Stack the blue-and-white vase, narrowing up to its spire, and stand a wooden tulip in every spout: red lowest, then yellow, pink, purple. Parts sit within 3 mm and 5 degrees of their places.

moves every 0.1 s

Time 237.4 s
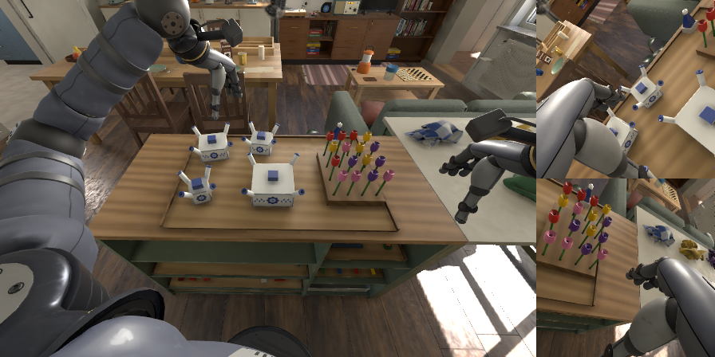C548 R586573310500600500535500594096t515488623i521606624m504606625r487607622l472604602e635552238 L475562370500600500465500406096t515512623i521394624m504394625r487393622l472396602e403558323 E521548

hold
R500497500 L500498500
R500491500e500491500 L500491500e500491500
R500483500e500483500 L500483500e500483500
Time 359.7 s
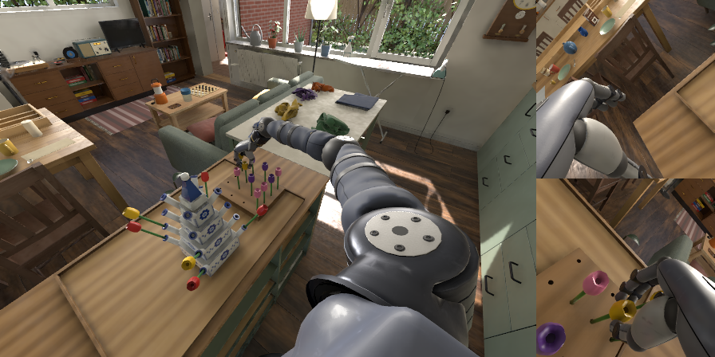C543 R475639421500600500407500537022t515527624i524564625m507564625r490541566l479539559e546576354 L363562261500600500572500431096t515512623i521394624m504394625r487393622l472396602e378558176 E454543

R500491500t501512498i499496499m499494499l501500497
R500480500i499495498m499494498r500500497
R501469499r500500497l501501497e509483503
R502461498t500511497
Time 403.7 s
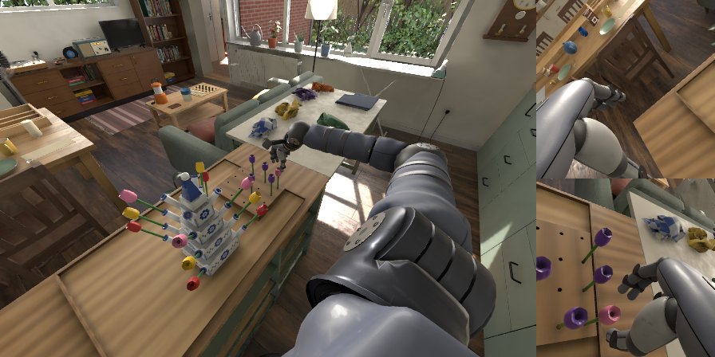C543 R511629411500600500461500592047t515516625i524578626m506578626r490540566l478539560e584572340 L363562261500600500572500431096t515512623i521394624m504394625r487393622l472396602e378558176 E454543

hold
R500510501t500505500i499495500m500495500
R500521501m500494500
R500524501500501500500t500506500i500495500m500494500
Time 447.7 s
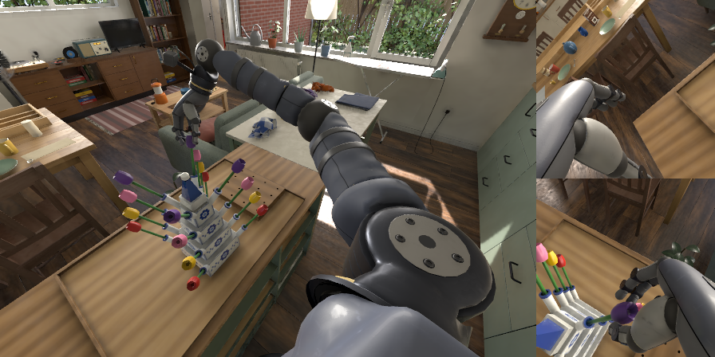C543 R444579375508584447414533539032t515522625i525570626m506569625r490542557l478541552e529555357 L363562261500600500572500431096t515512623i521394624m504394625r487393622l472396602e378558176 E454543

R500483511501500500500t500489500r500498506l501498505
R503476516503500500500i499507500m501508500l500500504
R509472519505500500500l500499503
R517467523508500501500r500500502l500500502
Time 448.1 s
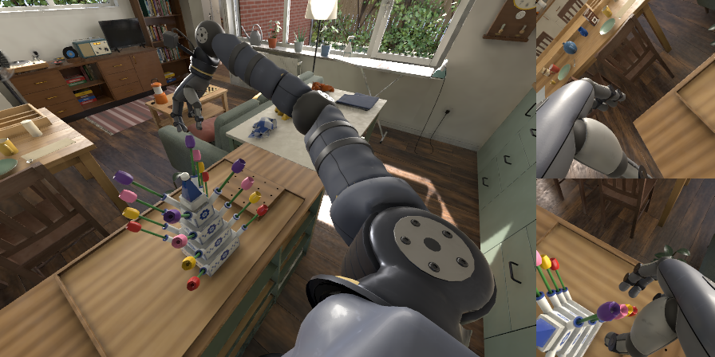C543 R446569382508587450414531540056t515512625i524583626m506582625r490540563l478540556e525549356 L363562261500600500572500431096t515512623i521394624m504394625r487393622l472396602e378558176 E454543

R523463526511500502500r500500502l500500502
R526461528512500502500r500500502
R526463529512500501500r500500502e507474496
R524465528512500501500l501500501
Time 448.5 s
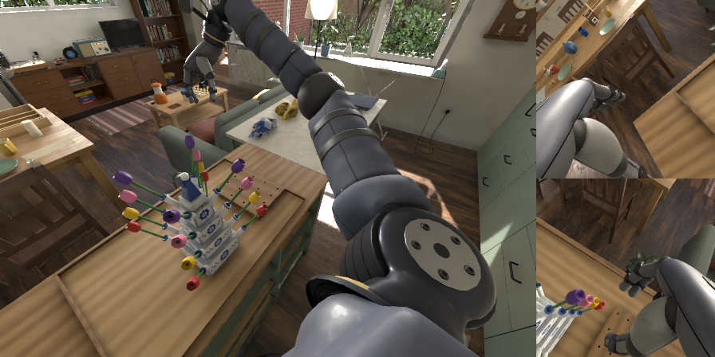C543 R456554394505594465413521545057t515511625i524583626m506583625r490540565l478540558e527540355 L363562261500600500572500431096t515512623i521394624m504394625r487393622l472396602e378558176 E454543

R522466527511500501500
R517473522508500501500l501499501
R511481515505500501500
R505490508503500500500
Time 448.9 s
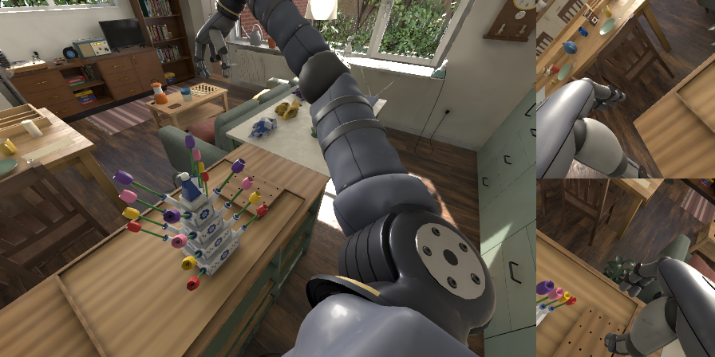C543 R463542404503597477413514547057t515511625i524583626m506583625r490540566l479539559e526531353 L363562261500600500572500431096t515512623i521394624m504394625r487393622l472396602e378558176 E454543

R502497503
hold
hold
hold
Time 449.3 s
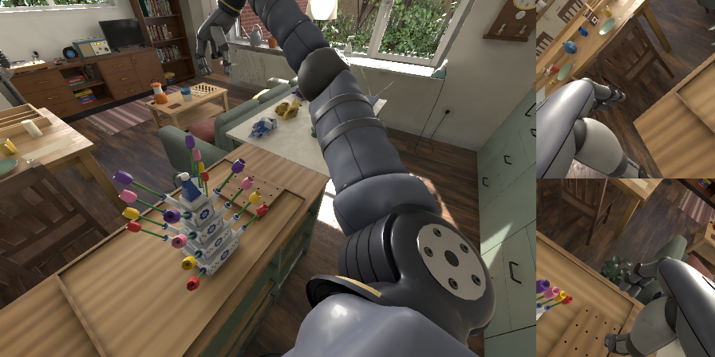C543 R464541405504598478413514547057t515511625i524583626m506583625r490540566l479539560e526531353 L363562261500600500572500431096t515512623i521394624m504394625r487393622l472396602e378558176 E454543

hold
hold
hold
hold
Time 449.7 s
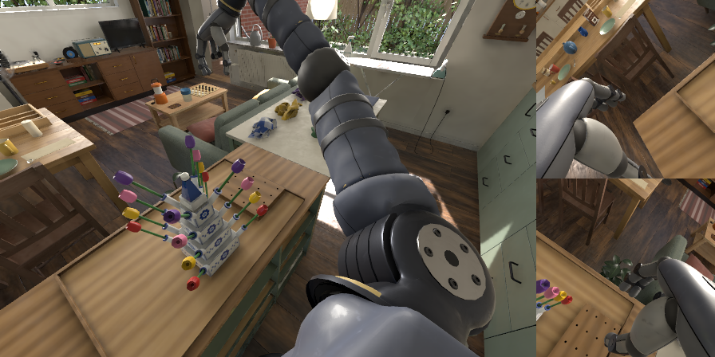C543 R464541405504598478413514547057t515511625i524583626m506583625r490540566l479539560e526531353 L363562261500600500572500431096t515512623i521394624m504394625r487393622l472396602e378558176 E454543

done
